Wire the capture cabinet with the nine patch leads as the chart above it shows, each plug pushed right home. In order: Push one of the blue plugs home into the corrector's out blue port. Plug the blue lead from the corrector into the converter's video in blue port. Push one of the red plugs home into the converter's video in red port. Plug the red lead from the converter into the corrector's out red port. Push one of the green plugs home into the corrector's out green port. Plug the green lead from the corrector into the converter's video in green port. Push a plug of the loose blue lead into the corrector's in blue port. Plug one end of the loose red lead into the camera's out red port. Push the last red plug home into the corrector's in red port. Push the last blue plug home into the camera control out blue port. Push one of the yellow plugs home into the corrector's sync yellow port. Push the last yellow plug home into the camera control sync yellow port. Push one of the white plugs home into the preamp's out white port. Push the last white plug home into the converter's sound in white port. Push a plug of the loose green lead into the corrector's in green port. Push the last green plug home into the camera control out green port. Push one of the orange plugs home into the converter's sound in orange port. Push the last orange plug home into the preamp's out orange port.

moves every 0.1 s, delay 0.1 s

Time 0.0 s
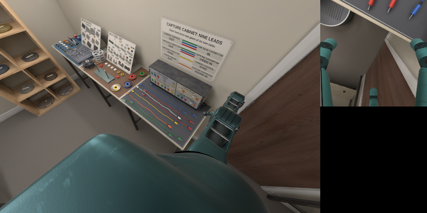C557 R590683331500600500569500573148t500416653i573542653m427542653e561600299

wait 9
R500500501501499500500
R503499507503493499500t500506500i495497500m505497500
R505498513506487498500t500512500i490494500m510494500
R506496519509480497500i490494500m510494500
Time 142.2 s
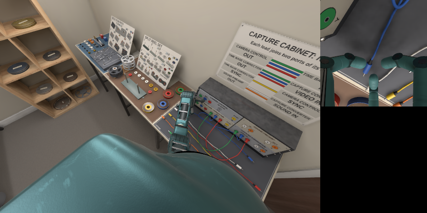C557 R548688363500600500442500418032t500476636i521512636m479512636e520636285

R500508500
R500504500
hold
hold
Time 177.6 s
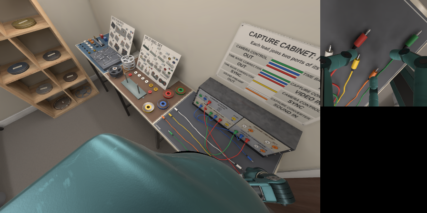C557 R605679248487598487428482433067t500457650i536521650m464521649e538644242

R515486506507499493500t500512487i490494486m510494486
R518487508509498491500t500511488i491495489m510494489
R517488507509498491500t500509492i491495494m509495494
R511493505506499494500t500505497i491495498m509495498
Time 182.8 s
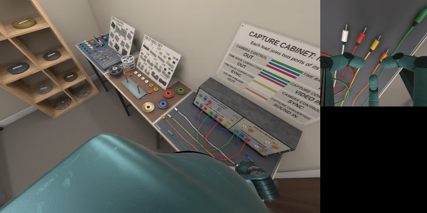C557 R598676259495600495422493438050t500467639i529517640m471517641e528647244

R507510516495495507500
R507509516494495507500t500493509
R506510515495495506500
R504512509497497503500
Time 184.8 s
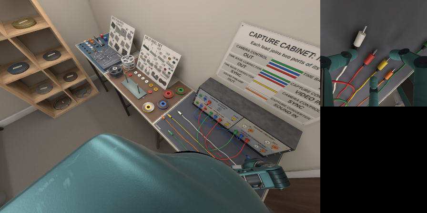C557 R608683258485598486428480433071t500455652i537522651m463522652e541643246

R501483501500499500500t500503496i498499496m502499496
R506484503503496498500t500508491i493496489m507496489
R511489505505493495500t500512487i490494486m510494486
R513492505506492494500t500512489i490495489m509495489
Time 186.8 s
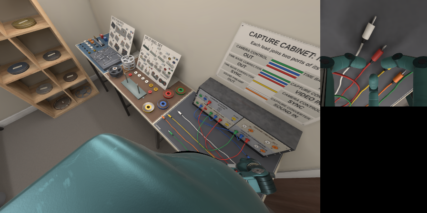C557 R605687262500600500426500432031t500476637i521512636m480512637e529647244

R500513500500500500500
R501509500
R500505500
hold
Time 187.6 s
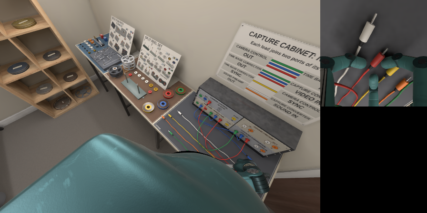C557 R605691263500600500426500432028t500479636i520511636m481511636e528647244

Rt500504500i496498500m504498500
Rt500503500i496498500m504498500
Rt500503500i496498500m504498500
Rt500503500i496498500m504498500
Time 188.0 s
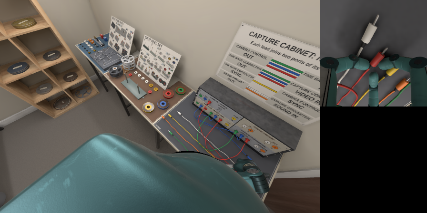C557 R605691262500600500426500432018t500483636i515509636m485509636e528647244

Rt500504500i496498500m504498500
Rt500499500i496498500m504498500
Ri501500500m504498500
Rm504498500
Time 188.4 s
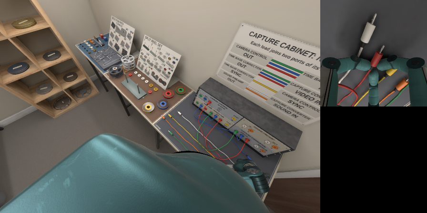C557 R605691262500600500426500432012t500483636i513507636m490506636e528647244

Rm504498500
Rm504498500
Rm504498500
Rm504498500
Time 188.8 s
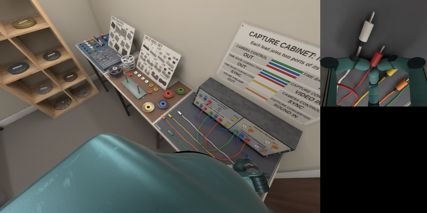C557 R605691262500600500426500432011t500483636i514508636m493504636e528647244

Rm504498500
Rm504498500
Rm504498500
Rt500501500i499499500m501499499
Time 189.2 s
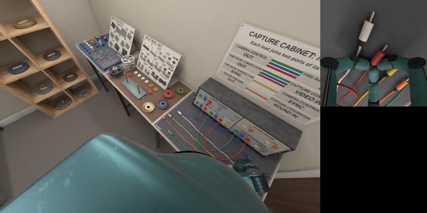C557 R605691263500600500426500432008t500483636i514508636m497502636e528647244

Rt500504499i496497498m503498497
Rt500506497i493496496m506497495
Rt500507497i493496495m507496494
Rt500506497i494497496
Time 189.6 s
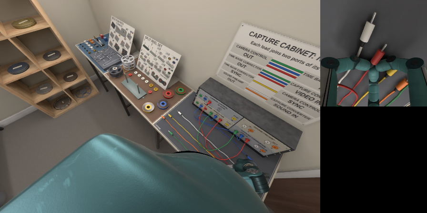C557 R605691262500600500426500432003t500485636i510506634m497502635e528647244

Rt500504499i497498499m505497497
Rt500504498
R500501500
Rt500505498i496498498m506496496
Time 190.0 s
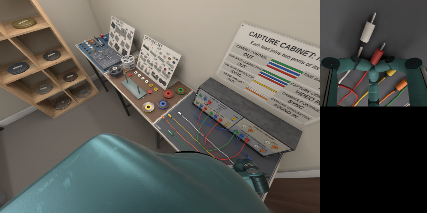C557 R605691262500600500426500432003t500485636i510506635m497502636e528647244

Rt500506497i496497497m507496495
Ri495497497m508496494
Rt500507497
hold
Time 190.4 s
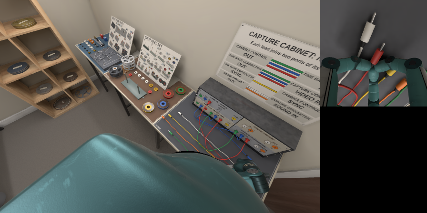C557 R605691263500600500426500432002t500486636i509505634m497502636e528647244

R500500500
R500497500m508495494
R500492500t500505497m507496495
R499485503i497498498
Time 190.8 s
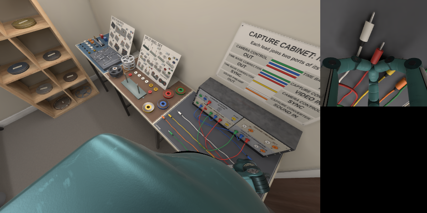C557 R605689262500600500426500432002t500486636i509505635m497502637e528647244

R496481507499499499500t500505497m506496495
R491479517494490496500
R485478528489480494500
R478480540485472492500
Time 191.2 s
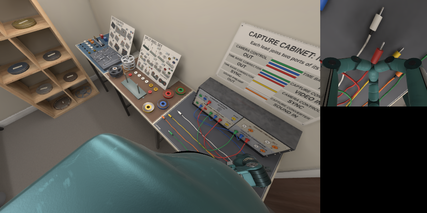C557 R601681269506600492437497422002t500486636i509505635m497502637e527647246

R473484549482467490500
R470488554482466489500
R470491556483468490500m507496495
R470494557484469491500t500506497i495497497m508496494
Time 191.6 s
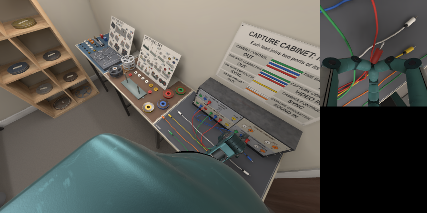C557 R590675291530592474479480404002t500486636i509505635m497502637e522647253

R471497557484469491500t500506496i495497496m508495493
R472500557484469490500t500507496i494497496m509495493
R473502558483469490500
R476504558482467490500
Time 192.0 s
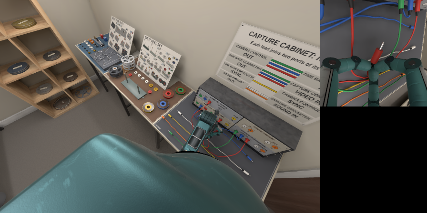C557 R577674319559576473522452415002t500486637i509505635m497502637e520646263

R480507555483466490500
R487510549485471492500
R494512541488478494500
R501513530494487496500
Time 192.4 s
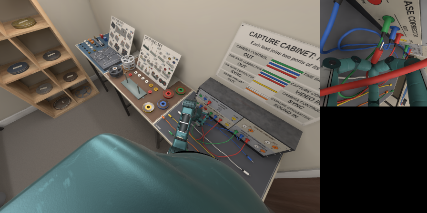C557 R573678340576563484544432442002t500486637i509505635m497502637e518642275

R506512519499495499500
R505506509t500506497i495497497m508495494
Rt500505497i496498498m507496495
R500500500
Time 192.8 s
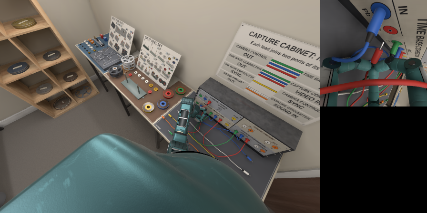C557 R575680343577562486545432442002t500486637i509505635m497502637e519640278

hold
hold
hold
hold
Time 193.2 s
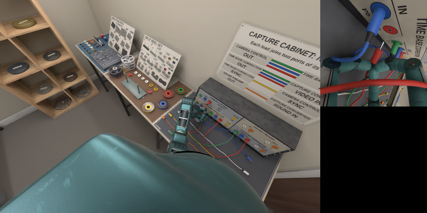C557 R575680343577563486545432442002t500486637i509505635m497502637e519640278

hold
R503500504502501499500
R506500507503502499500
R507500508
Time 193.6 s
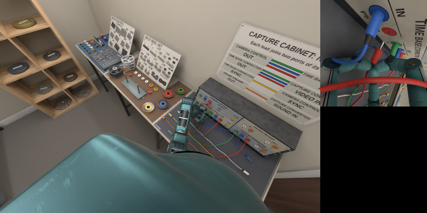C557 R576680345577562487544433440002t500486637i509505635m497502637e520640279

R507500507501501500500
R506500505
R505499504
R503499504
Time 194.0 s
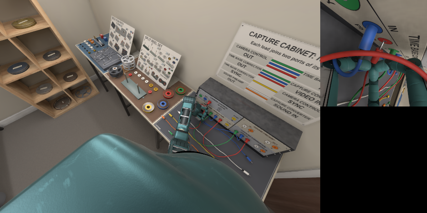C557 R578680347577562487543433439002t500486637i509505635m497502637e521639281

R502499503t500506497i495497497m508495494
R500498503501499500500t500507496i495497496m509495493
R499496503501497499500i494496495
R497495504502496498500m510494492
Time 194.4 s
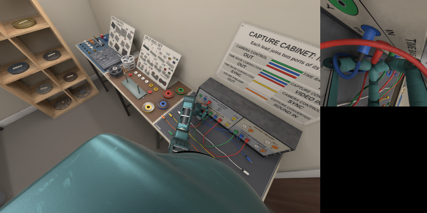C557 R578680348578561489544433440002t500486637i509505635m497502637e521639281

R497494505503496498500
R496493505503496498500
R496493505503496497500
R497493506503496497500
